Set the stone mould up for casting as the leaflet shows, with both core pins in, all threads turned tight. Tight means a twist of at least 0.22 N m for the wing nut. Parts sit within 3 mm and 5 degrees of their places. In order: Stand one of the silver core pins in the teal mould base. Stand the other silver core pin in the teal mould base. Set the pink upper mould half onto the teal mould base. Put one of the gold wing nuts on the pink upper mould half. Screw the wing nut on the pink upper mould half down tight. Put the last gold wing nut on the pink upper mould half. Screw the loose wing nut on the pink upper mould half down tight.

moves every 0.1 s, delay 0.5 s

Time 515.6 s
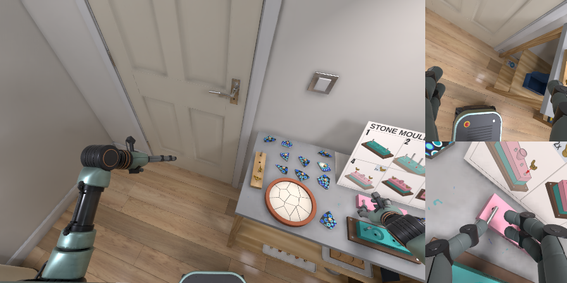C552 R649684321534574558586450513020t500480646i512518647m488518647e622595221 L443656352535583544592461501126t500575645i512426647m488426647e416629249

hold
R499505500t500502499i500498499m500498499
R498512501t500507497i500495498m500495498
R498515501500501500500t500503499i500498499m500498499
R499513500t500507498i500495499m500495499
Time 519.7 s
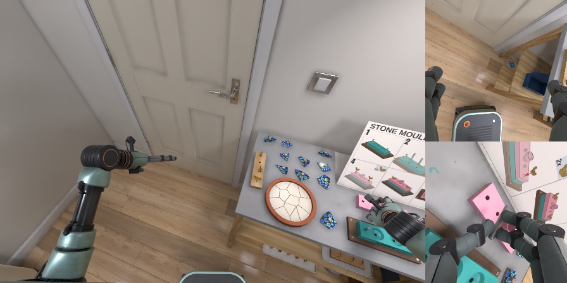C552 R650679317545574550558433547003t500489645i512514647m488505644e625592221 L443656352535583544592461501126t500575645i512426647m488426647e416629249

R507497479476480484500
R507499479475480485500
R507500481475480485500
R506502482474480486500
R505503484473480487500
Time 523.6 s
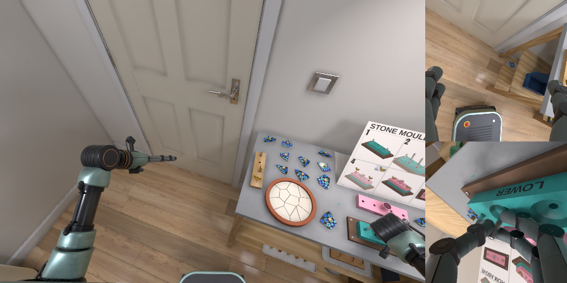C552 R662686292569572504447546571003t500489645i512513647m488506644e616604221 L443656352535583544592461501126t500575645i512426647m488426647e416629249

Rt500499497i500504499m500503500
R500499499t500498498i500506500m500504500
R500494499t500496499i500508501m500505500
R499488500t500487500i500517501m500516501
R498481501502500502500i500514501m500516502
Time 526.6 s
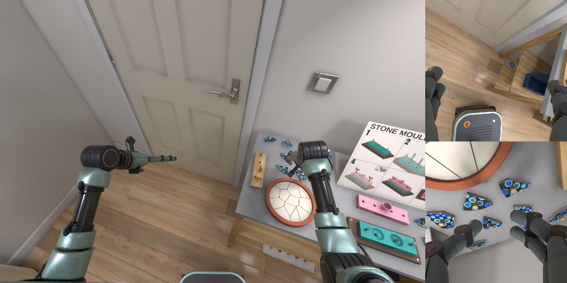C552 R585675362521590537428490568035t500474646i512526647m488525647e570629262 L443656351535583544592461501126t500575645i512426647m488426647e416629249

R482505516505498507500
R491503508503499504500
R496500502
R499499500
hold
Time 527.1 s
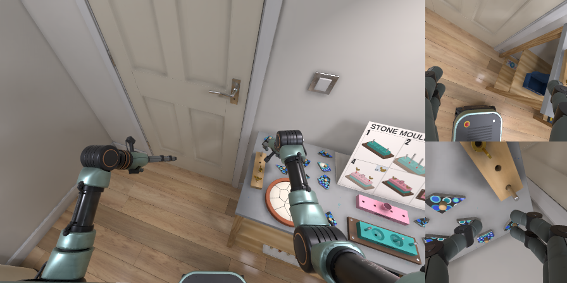C552 R564677382507589546428473564035t500474646i512526647m488525647e559625275 L444656351535583544592461501126t500575645i512426647m488426647e416629249

hold
hold
hold
hold
R501500498
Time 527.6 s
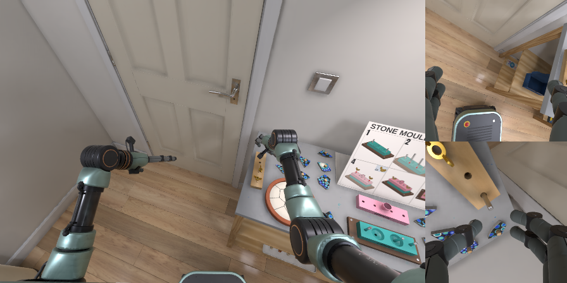C552 R558679387500587550429465561035t500474646i512526647m488525647e557623278 L443656351535583544592461501126t500575645i512426647m488426647e416629249

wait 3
R500503499500499501500t500509500i500492500m500492500
R499508499t500513500i500488500m500488500
R500511499i500488500m500488500
R500511498t500504499i500497499m500497499
R500510498t500502500i500497500m500497500
R500509499t500503499m500498499
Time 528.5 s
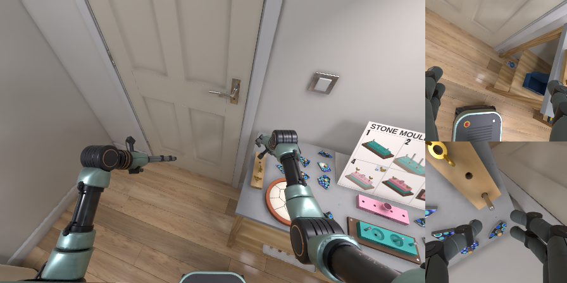C552 R559680387500587550429465561035t500474646i512526647m488525647e558623278 L443656351535583544592461501126t500575645i512426647m488426647e416629249

R500506499t500506498i500495499m500495499
R500503499t500501500i500499500m500499500
R500501499t500498501i500499500
Rt500497501m500501501
hold
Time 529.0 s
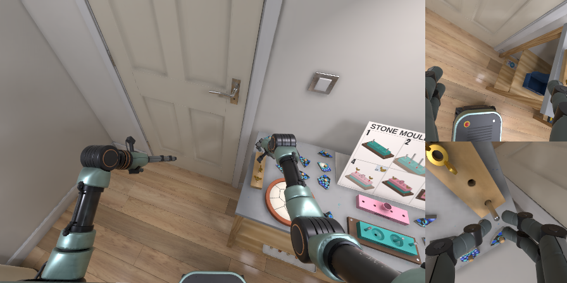C552 R558685386499587550429465561013t500485645i512515646m488515646e558623278 L443656351535583544592461501126t500575645i512426647m488426647e416629249

R500499499
hold
hold
Rt500503501i500495498
hold
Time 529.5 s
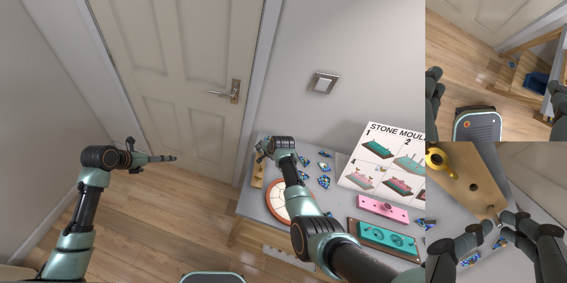C552 R558687387499587550429465561009t500486645i512513646m488513647e558623279 L444656351535583544592460501126t500575645i512426647m488426647e416629249

Rt500503500i500495498
Rt500503500i500496499
Rt500504499i500495499
Rt500506498i500495498
Rt500507497i500495498
Rt500507497
Rt500507497
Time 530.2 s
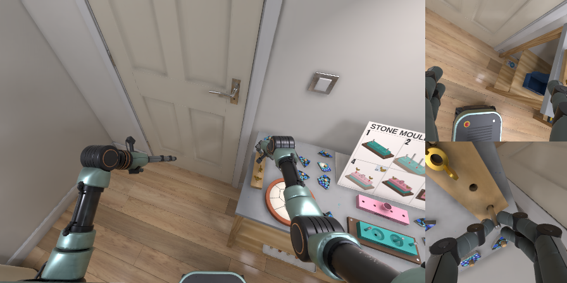C552 R558687387499587550429465561005t500489646i512509645m488513647e558623279 L443656351535583544592460501126t500575645i512426647m488426647e416629249

Rt500506497
hold
hold
R501497499 L500497499
R501490499e500491501 L500490499e500492501
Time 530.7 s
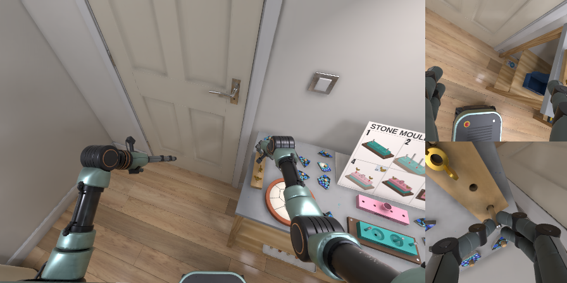C552 R558687387499587550429465561002t500491646i512508645m488513647e558623279 L443656351535583544592461501126t500575645i512426647m488426647e416629249

R500481499e500482501 L500481499e500483501
R500475499e500477501 L500476499e501478502
R500475498e500478501 L500475498e500478502
R500477499e500478501 L501477498e501479502
R500482499e500478502 L501482499e502480500
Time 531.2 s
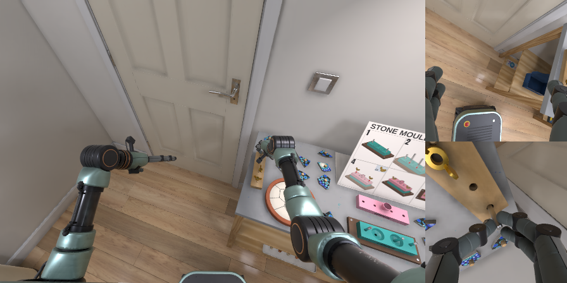C552 R558687387499587550429465561002t500492645i512508645m488513647e558623279 L443656351535583544592460501126t500575645i512426647m488426647e416630249

Re500485502 Le502487500
L500497499
hold
hold
hold
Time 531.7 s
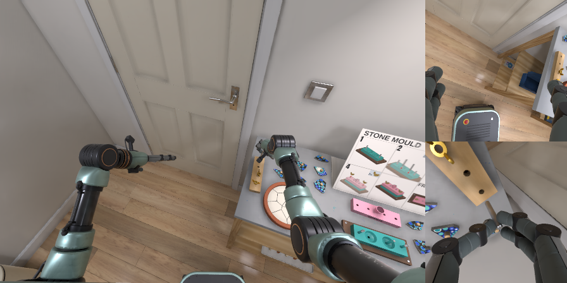C552 R558686387499587550429465561002t500492645i512509645m488513647e558624279 L444655351535583544592461501126t500575645i512426647m488426647e416630249

R502491497500504500500
R506483493499508501500
R515478484497512501500
R525476474497514501500
R533479467497514501500
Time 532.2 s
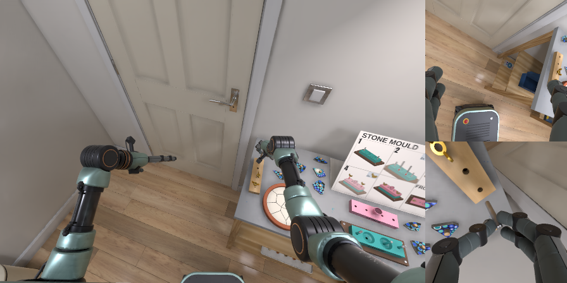C552 R558687387499587550429465561002t500492645i512509645m488513647e558623279 L443656351535583544592460501126t500575645i512426647m488426647e416629249

R536484464498513500500
R537489463498512500500
R538491462498511500500
R538493462499510500500
R537495463499509500500
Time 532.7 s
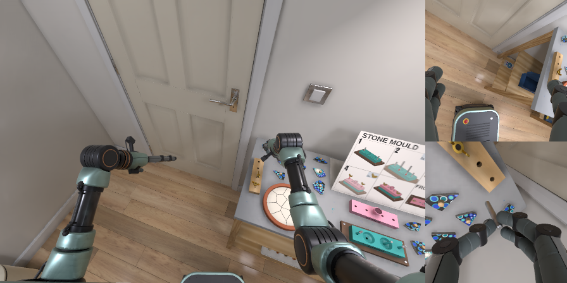C552 R566678379507588546442466574002t500492645i512509645m488513647e560625273 L444656351535583544592460501126t500575645i512426647m488426647e416629248

R537497463499509500500
R538497462499509500500
R537499462500509500500
R538500462500509499500
R537501462499508499500
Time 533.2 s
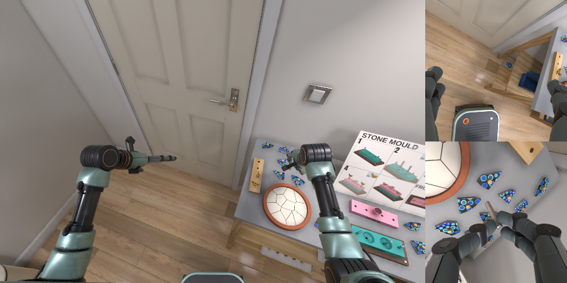C552 R586674359516590541458468585002t500492645i512509645m488513647e574629258 L443656351535583544592460501126t500575645i512426647m488426647e416629249

R537502463500508500500
R537503462500509500500
R536505463500509499500
R536506463500509499500
R537508462500509499500
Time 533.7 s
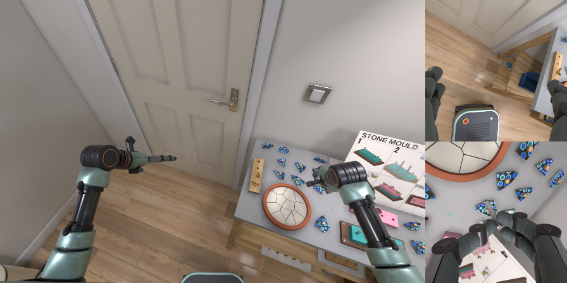C552 R606673340523590538472469591002t500492645i512509645m488513647e596623240 L443656351535583544592460501126t500575645i512426647m488426647e416629249

R536509463500510499500
R535511464501510499500
R535514464501511499500
R534517465501512498500
R528519471501511498500
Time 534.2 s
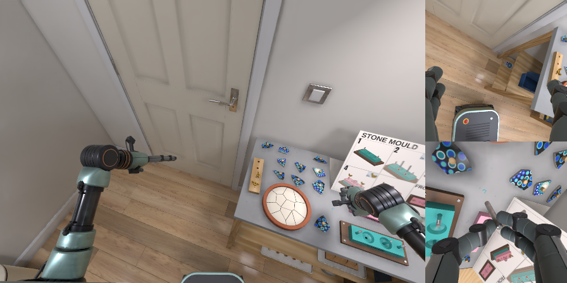C552 R626676320529590533487469594002t500492645i512509645m488513647e618603226 L443656351535583544592461501126t500575645i512426647m488426647e416629249

R521519476502510498500
R514515484501508499500
R507508491501505499500
R502503497
hold
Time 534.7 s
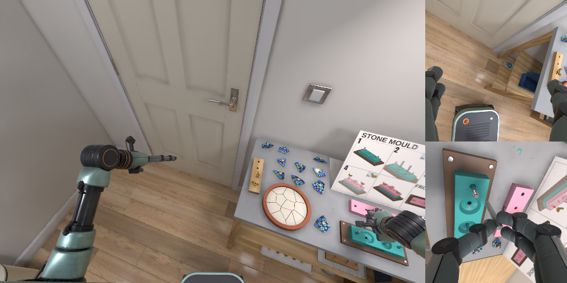C552 R644684302537588528505468595002t500492645i512509645m488513647e629585223 L443656351535583544592461501126t500575645i512426647m488426647e416629249

hold
hold
hold
hold
R498498499
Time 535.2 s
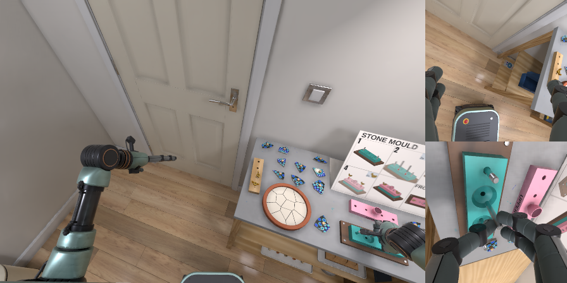C552 R650690297541587526514466593002t500492645i512509645m488513647e625589219 L443656352535583544592461501126t500575645i512426647m488426647e416629249

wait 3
R499503499
R498508499500500501500
R498510499
R498510499
R498508499
R499505499
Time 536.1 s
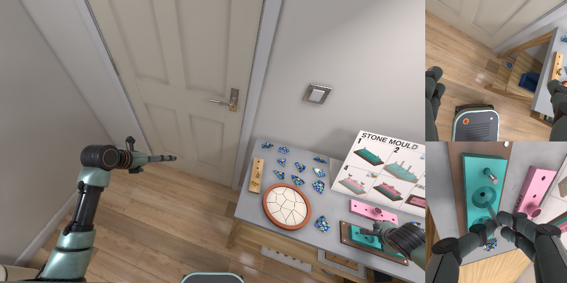C552 R650690297541587526513466593002t500492645i512509645m488513647e625590219 L443656352535583544592461501126t500575645i512426647m488426647e416629249

R499503499
R500503499
hold
hold
hold
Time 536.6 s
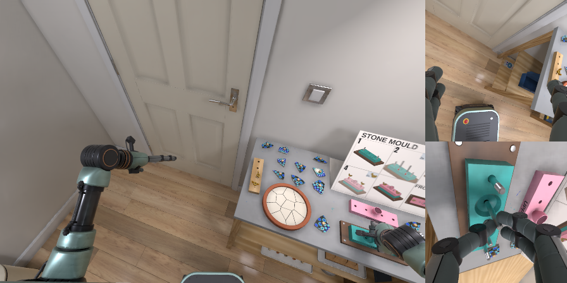C552 R649695297540588526514466593002t500492645i512509645m488513647e621596218 L443656352535583544592461501126t500575645i512426647m488426647e416629249

R499502499t500499500i500497499
R499505499t500501500i500499500
R499504499t500499500i500502500m500502500
R499500499t500498500i500503500m500503500
R499494499t500497500i500504500m500505500
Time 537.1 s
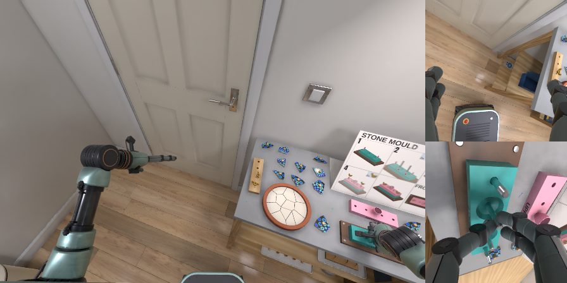C552 R649697297540588526514466593002t500492645i512509645m488513647e619598218 L443656352535583544592461501126t500575645i512426647m488426647e416629249

R500488500t500490500i500509500m500508500
R503482504496499500500t500483500i500517501m500515500
R508479510492497500500t500478500i500522501m500520500
R519483523489495499500t500483500i500517501m500514500
R528490534488494499500
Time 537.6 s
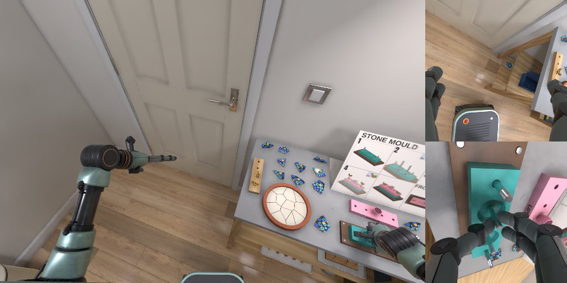C552 R649698297540588526514466593006t500489646i512511645m488515647e618600218 L443656352535583544592461501126t500575645i512426647m488426647e416629249

R530498538488495499500
R528503536489495499500
R524508532490495500500
R521511527490495500500
R513511518492496499500
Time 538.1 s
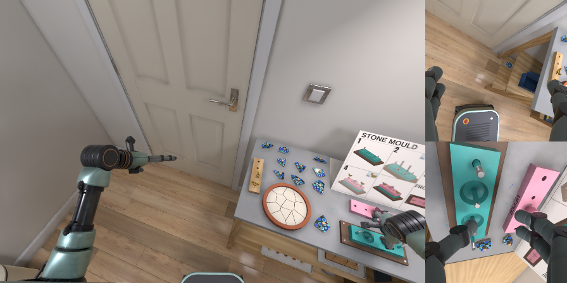C552 R655691304540590517508477597050t500466646i512532647m488534647e623596224 L443656352535583544592461501126t500575645i512426647m488426647e416629250

R506509509495497499500
R502504501498498499500
hold
R500499498500500499500
hold
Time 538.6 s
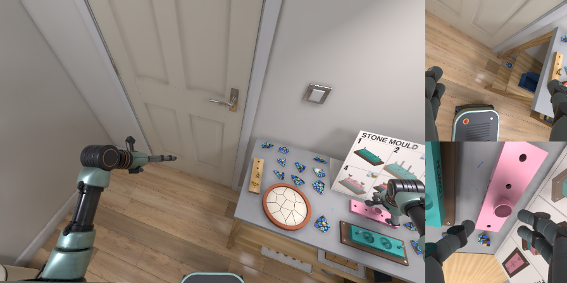C552 R669695320538592503500497600053t500464646i512535647m488535647e612610250 L443656351535583544592461501126t500575645i512426647m488426647e416629249

hold
hold
R499498499
R499499499t500505500i500495500m500495500
R499502499
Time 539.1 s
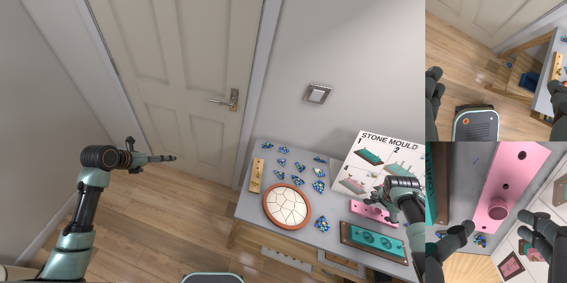C552 R670697322539592501498500600053t500464646i512535647m488535647e609611259 L443656351535583544592461501126t500575645i512426647m488426647e416629249

R499505499t500505500i500495500m500495500
R499509499t500506500i500495500m500494500
R498510499t500506500i500495500m500494500
R498509499t500506500i500495500m500494500
R499506500t500506500i500495500m500494500
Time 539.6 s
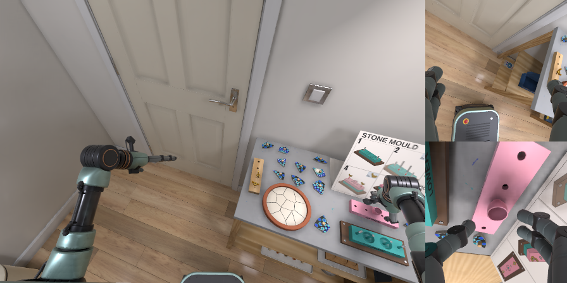C552 R670697322539592501498500600050t500466646i512533647m488533647e609611259 L443656351535583544592461501126t500575645i512426647m488426647e416629249

R499505499t500506500i500495500m500494500
R499503499t500506500i500495500m500494500
Rt500506500i500495500m500494500
Rt500501500i500495500m500499500
Rt500502499i500499500m500498499
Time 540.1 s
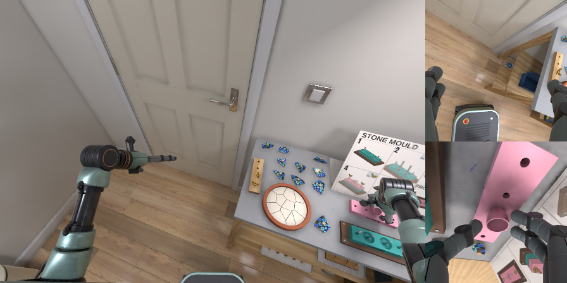C552 R669702322539592501498500600034t500475646i512526647m488525647e607611262 L443656351535583544592461501126t500575645i512426647m488426647e416629249

Rt500510496i500494498m500492497
Rt500521491i500487495m500484494
Rt500528486i500480491m500477491
R499497499i500480492
R500492499t500525487
R500485499t500525488
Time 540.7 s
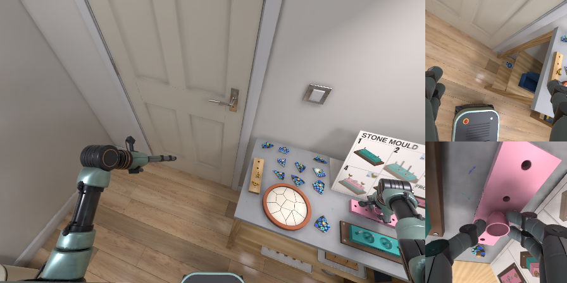C552 R669703322539592501498500600024t500479646i512520647m488521647e606612264 L443656351535583544592461501126t500575645i512426647m488426647e416629249

R500477499
R498469496
R495461491500499500500
R491459482500498500500
R486464472500498500500
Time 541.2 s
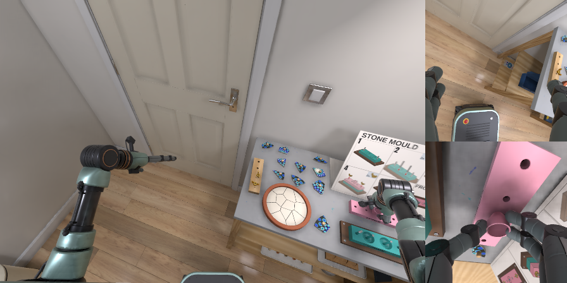C552 R669703322539592501498500600020t500482645i512519646m488519647e606612263 L443656351535583544592461501126t500575645i512426647m488426647e416629249

R482474464500498500500
R480483459500498500500
R479492459
R480499463500499501500
R485504471500499501500
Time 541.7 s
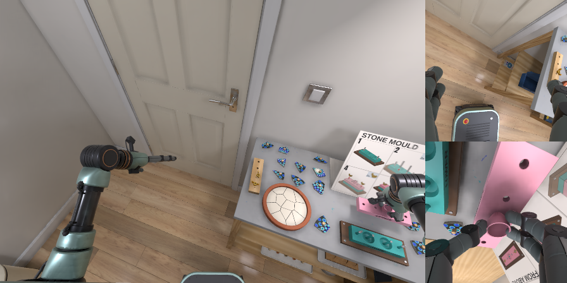C552 R668687318540592501496500600020t500482645i512519646m488519647e615607247 L443656351535583544592461501126t500575645i512426647m488426647e416629249

R491505482500499501500
R495504491
R498501496
hold
hold
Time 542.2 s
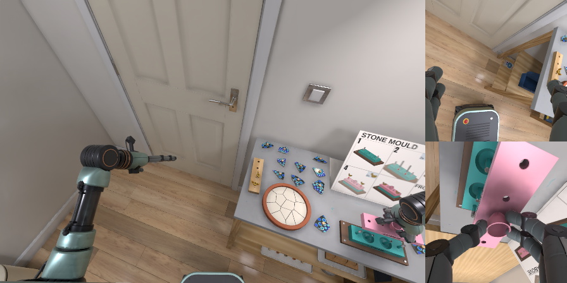C552 R658680299540592503493500600020t500482645i512519646m488519647e629586229 L443656352535583544592461501126t500575645i512426647m488426647e416629250

R499500499500501502500
R498503500501502503500
R498505500501502503500
R498506499
R499506498500500501500
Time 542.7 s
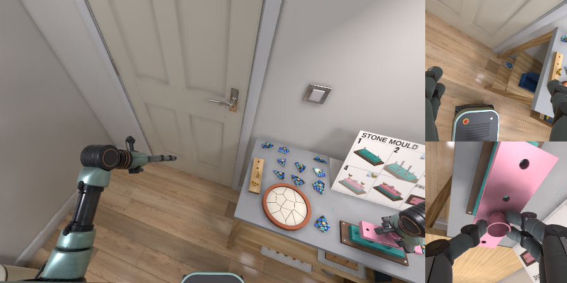C552 R655682294539592503492500600020t500482645i512519646m488519647e631582227 L443656351535583544592461501126t500575645i512426647m488426647e416629249

R499507499
R499509499
R499510499
R499510499
R499509499
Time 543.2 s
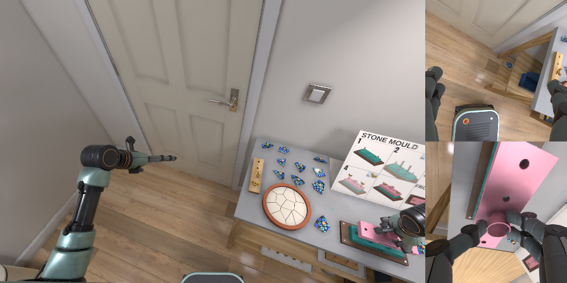C552 R655685294535594503494499600020t500482645i512519646m488519647e629585227 L443656351535583544592461501126t500575645i512426647m488426647e416629249

R499507499
R499504499
R499502499
hold
hold
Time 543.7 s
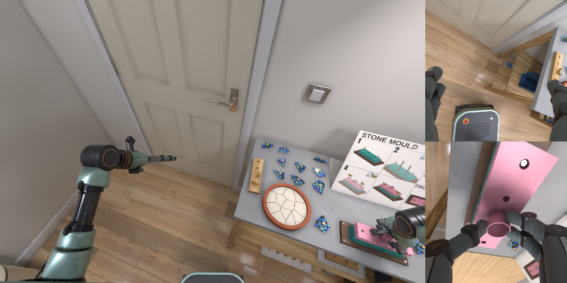C552 R655690294535594503494499600020t500482645i512519646m488519647e625593226 L443656351535583544592461501126t500575645i512426647m488426647e416629249

hold
R499499499t500513495i500490496m500488496
R499500499t500501500i500499500m500499500
R499500499t500499500i500501500m500501500
R499498499t500498500i500503500m500503500
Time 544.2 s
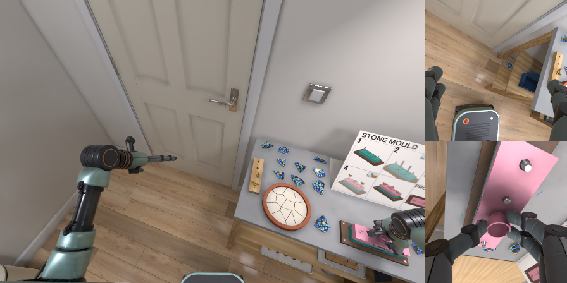C552 R655693294535594503494499600020t500482645i512519646m488519647e622597226 L443656351535583544592461501126t500575645i512426647m488426647e416629249

R499495499t500497500i500503500m500503500
R499491499t500492500i500508500m500507500
R499485499t500483500i500516500m500515500
R499482498t500484500
R499488499
hold
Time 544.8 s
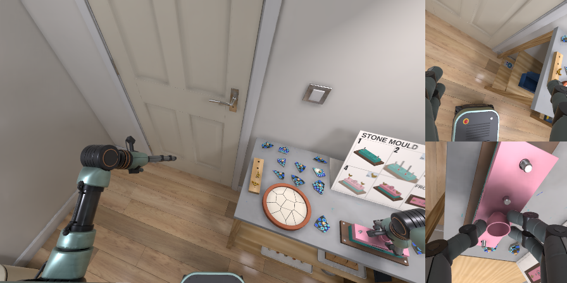C552 R655694294535594503494499600025t500479645i512522646m488522647e622597226 L443656351535583544592461501126t500575645i512426647m488426647e416629249

hold
hold
Rt500499500m500501500
Rt500494502i500506502m500506501
R499498499t500483503i500516503m500517502
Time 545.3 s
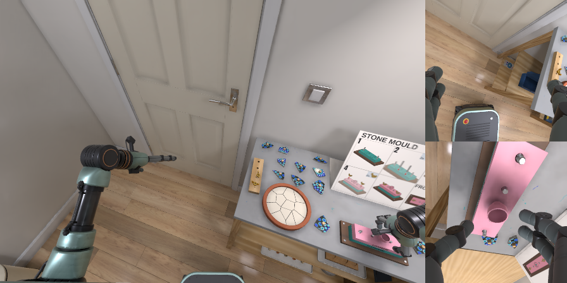C552 R655688294535594503494499600057t500462645i512537646m488537647e627590226 L443656351535583544592461501126t500575645i512426647m488426647e416629249

Rt500473502i500528501m500529501
Rt500470499i500528499m500529499
Rt500481498m500519498
Rt500488497i500511498m500510498
hold
Rt500498499
R500498499t500504499i500497499m500497499
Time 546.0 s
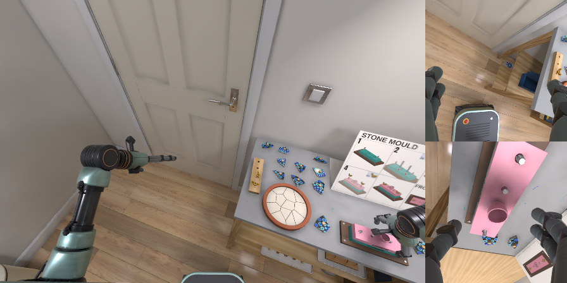C552 R655688294535594503494499600100t500441649i512558649m488559649e627589226 L443656351535583544592461501126t500575645i512426647m488426647e416629249

R500493499t500512500i500489500m500489500
R499488499500498500500t500511500i500489500m500489500
R495487502495487501500t500511500i500489500m500489500
R490489504491475502500t500508499i500490499m500490499
R483490509489468503500i500490499m500490499
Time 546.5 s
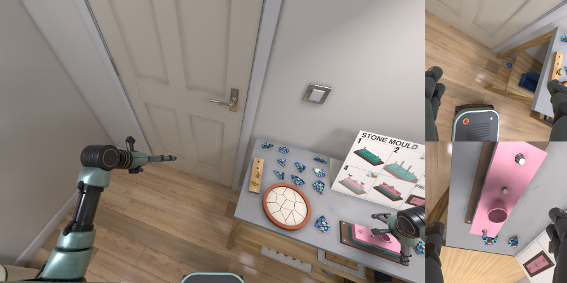C552 R655688294535594503494499600126t500425646i512573647m488573647e627589226 L443656351535583544592461501126t500575645i512426647m488426647e416629249

R476492513489467503500t500505500i500489500m500489500
R467493518489467504500t500506500i500488498m500488498
R460494521490467503500t500508500i500487494m500488494
R454495525491466503500t500509500i500487489m500488489
R450497527491467503500t500509499i500487486m500487486
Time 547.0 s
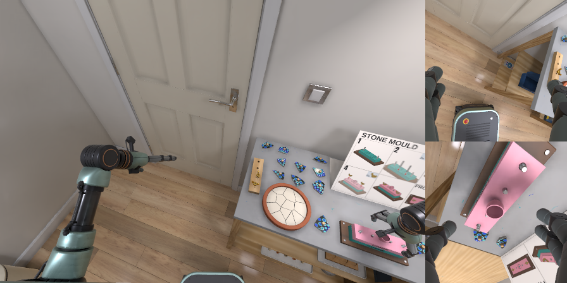C552 R653683296532595503470507595098t500441646i512556647m488556647e630583228 L443656351535583544592461501126t500575645i512426647m488426647e416629249

R447499529492468503500t500508496i500494492m500493492
R445500531492468503500t500509492i500497494m500496494
R445501531493469503500t500509489i500498498m500498498
R444502531494469503500t500511490i500501500m500501500
R444504530494469503500t500509498i500496498m500497498
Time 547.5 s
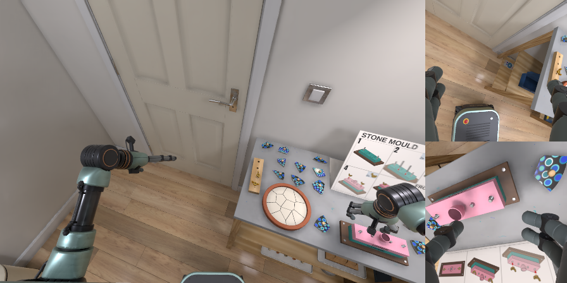C552 R633680307524597503421518558069t500451646i512537639m488537639e623596229 L443656351535583544592461501126t500575645i512426647m488426647e416629249

R444506530495469503500t500498501i500499499m500499499
R446507529495470503500t500499497i500499499m500499499
R446508530496470504500t500501494
R447510530496469504500t500504497i500497499m500496499
R447513530496468504500t500509498i500492498m500492498
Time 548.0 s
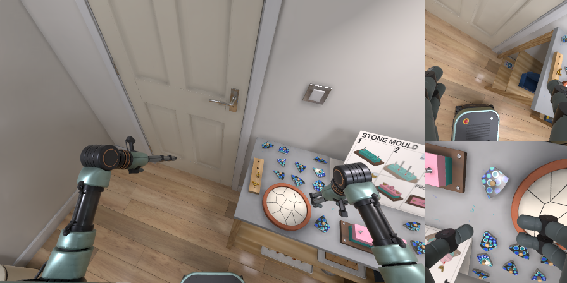C552 R604681323518598502402518503048t500466634i512531631m488531632e598622241 L443656351535583544592461501126t500575645i512426647m488426647e416629249

R449515528497467503500t500499500i500499500m500499500
R452517527498466504500t500499499i500503501m500503501
R456520524498465504500
R463521520499466504500
R471521515499470504500
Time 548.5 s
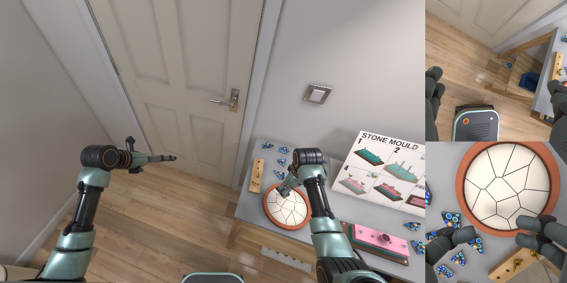C552 R575686340510599501415509449042t500469630i512528630m488528630e569630258 L443656351535583544592461501126t500575645i512426647m488426647e416629249

R481518511500475504500
R489513506500483503500
R495508502500490501500
R499502500501496500500
hold
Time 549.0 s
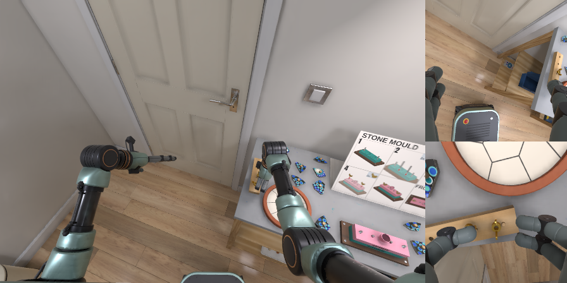C552 R552697353503600500460501408043t500469630i512530630m488529630e553625273 L444656351535583544592461501126t500575645i512426647m488426647e416629249

hold
hold
hold
hold
R501500499
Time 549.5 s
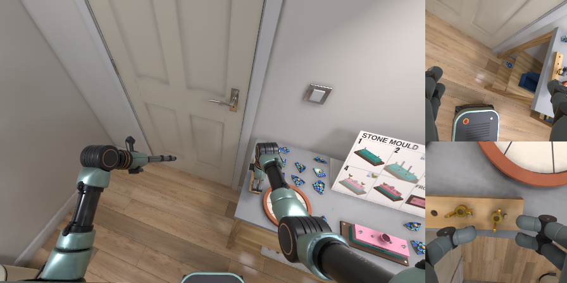C552 R547702356501600500482500402043t500469630i512530630m488529630e551622279 L443656351535583544592460501126t500575645i512426647m488426647e416629249

hold
hold
R501499499
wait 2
R502505499t500507500i500492500m500492500
R503510500499499501500i500489500m500490500
R503512500i500493500m500495500
R502512500500500500500i500495500m500495500
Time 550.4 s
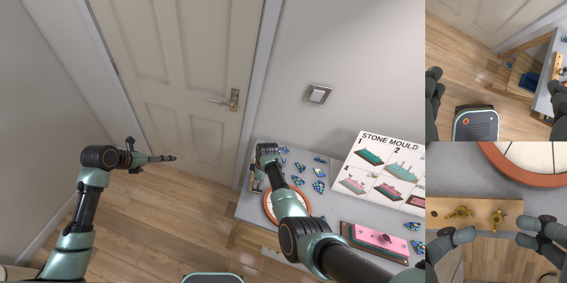C552 R547703356501600500481500402043t500469630i512530630m488529630e551622279 L443656351535583544592460501126t500575645i512426647m488426647e416629249

R500510499t500501500
R500506499t500502500i500498500
R500503499t500503500
R500503498t500500499i500499500m500499500
Rt500503498i500497499m500497499
Rt500504498i500495499m500495499
